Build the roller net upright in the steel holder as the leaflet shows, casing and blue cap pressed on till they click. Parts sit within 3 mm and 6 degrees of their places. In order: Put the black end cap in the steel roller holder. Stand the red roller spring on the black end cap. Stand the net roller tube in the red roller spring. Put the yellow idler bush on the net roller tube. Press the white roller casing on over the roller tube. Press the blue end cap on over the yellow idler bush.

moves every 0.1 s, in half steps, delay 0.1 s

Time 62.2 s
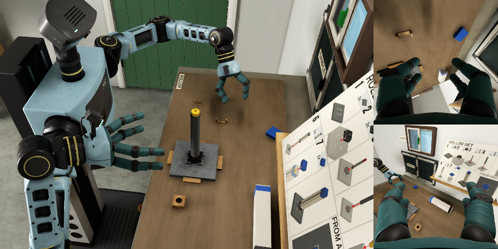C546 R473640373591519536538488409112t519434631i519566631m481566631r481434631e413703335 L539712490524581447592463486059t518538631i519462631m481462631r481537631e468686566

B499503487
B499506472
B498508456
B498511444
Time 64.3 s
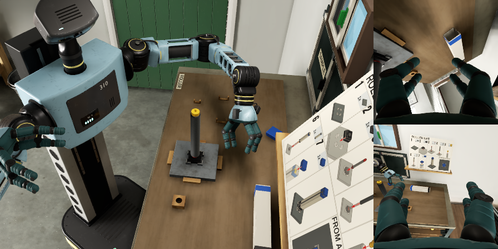C546 R422640362597519485488488402112t519434631i519566631m481566631r481434631e351703358 L537712429495581441573463443059t518538631i519462631m481462631r481537631e514686531

L529524478500482515500
L537532472500476521500
L543540464499472523500
L546544459499470525500
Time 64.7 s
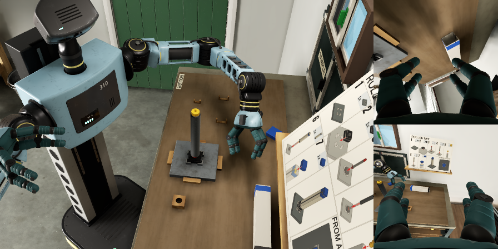C546 R422640362597519485488488402112t519434631i519566631m481566631r481434631e351703358 L542716426493580441581470450059t518538631i519462631m481462631r481537631e515688527

L547544456499468525500
L545542457500468527500
L540540460499468525500
L533534465499472523500
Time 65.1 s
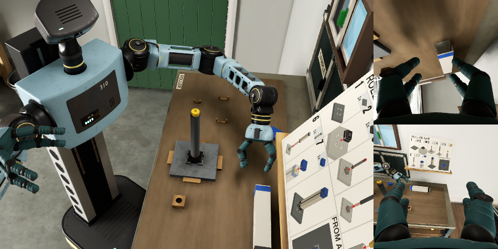C546 R422640362597519485488488402112t519434631i519566631m481566631r481434631e351703358 L550724418491579440593484466059t518538631i519462631m481462631r481537631e516691517

L525528471500476519500
L515518481500480515500
L508510491499486511500
L503502497500492506500
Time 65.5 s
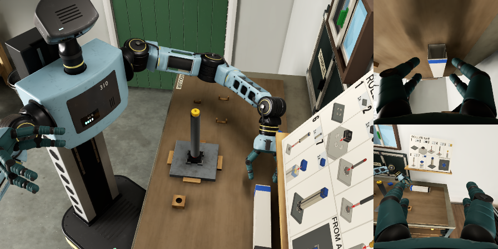C546 R422640362597519485488488402112t519434631i519566631m481566631r481434631e351703358 L555729412490578438598497480059t518538631i519462631m481462631r481537631e516693509

hold
hold
hold
L498512492
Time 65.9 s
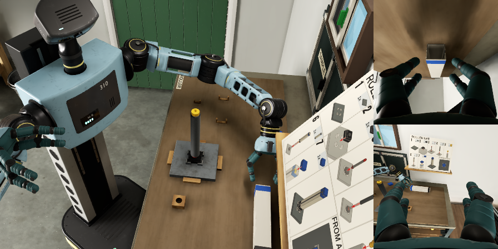C546 R422640362597519485488488402112t519434631i519566631m481566631r481434631e351703358 L556730412490578438599500484059t518538631i519462631m481462631r481537631e516693508

L495526483499498498500
L494538475
L493540471
L495538470
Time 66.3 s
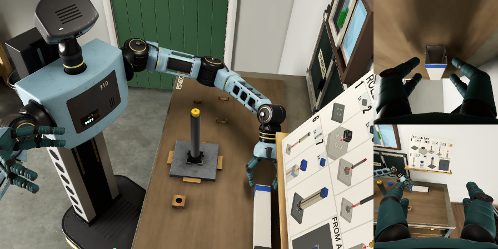C546 R422640362597519485488488402112t519434631i519566631m481566631r481434631e351703358 L555734408491578438599499484059t518538631i519462631m481462631r481537631e516694506

L493538471
L495530476
L495522485
L498510492
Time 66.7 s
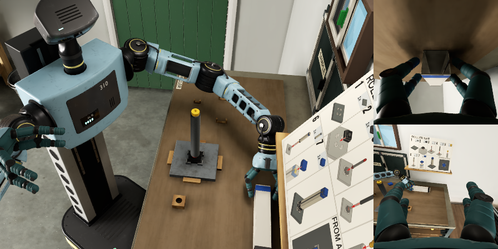C546 R422640361597519485488488402112t519434631i519566631m481566631r481434631e351703358 L554741403491578438599500484059t518538631i519462631m481462631r481537631e515697500

hold
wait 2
Lt500495500i500505500m500505500r500495500
hold
Lt500495500i500505500m500505500r500495500
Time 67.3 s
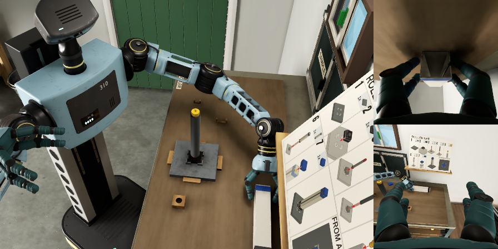C546 R422640362597519485488488402112t519434631i519566631m481566631r481434631e351703358 L554742403491578438599499485058t518537631i519463631m481463631r481537631e514697499

Lt500495500i500505500m500505500r500495500
Lt500495500i500505500m500505500r500495500
Lt500495500i500505500m500505500r500495500
Lt500495500i500505500m500505500r500495500
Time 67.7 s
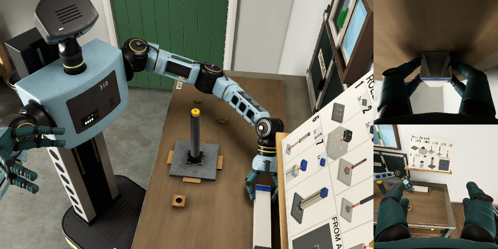C546 R422640362597519485488488402112t519434631i519566631m481566631r481434631e351703358 L554742403491578438599499485045t518530631i519469631m481469631r481531631e514697499

Lt500494498i500509498m500510498r500491498
Lt500480493i500530489m500530489r500471489
Lt500469486i500546476m500546475r500455476
L499488504t500466484i500550470m500550469r500451470
L499472511r500452471
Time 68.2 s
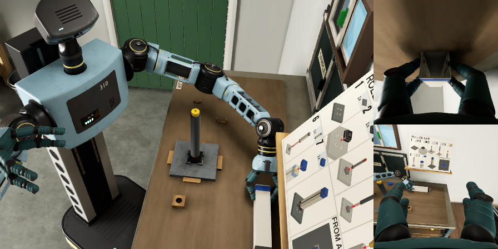C546 R422640361597519485488488402112t519434631i519566631m481566631r481434631e351703358 L554742403491578438599499485039t518526630i519471631m481472631r481527630e514697499

L498460515499504496500
L494460514498512492500
L481458512495520485500
L466452513493528479500
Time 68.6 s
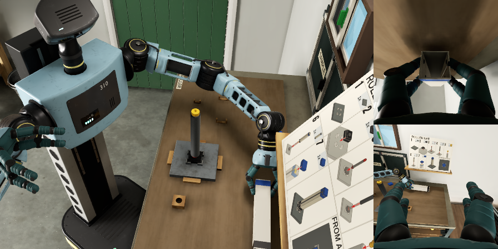C546 R422640362597519485488488402112t519434631i519566631m481566631r481434631e351703358 L554736405491578438598497481039t518526630i519471631m481472631r481526630e515695501

L454440514492534473500
L447430517491536471500
L441426518491538471500
L438424517491536471500
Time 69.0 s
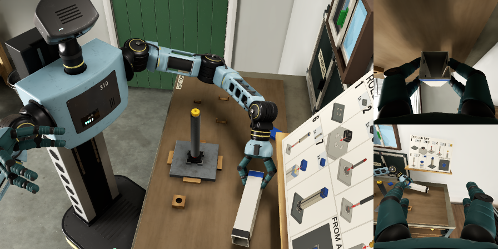C546 R422640362597519486488488402112t519434631i519566631m481566631r481434631e351703358 L546726407491577437591480463039t518526630i519471631m481471631r481526630e516693508

L438424517491538471500
L438420515491538471500
L440420515491538471500
L440420515491536471500
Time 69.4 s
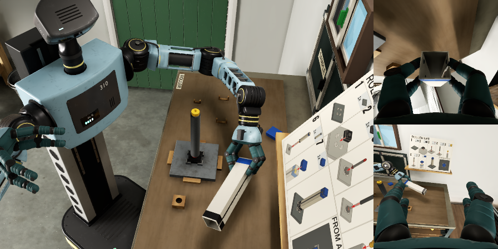C546 R422640362597519486488488402112t519434631i519566631m481566631r481434631e351703358 L536713409491576435575463446039t518526630i519471631m481471631r481526630e517690515

L442422514491536469500
L443420513491536469500
L445422513491536471500
L447422512491536471500
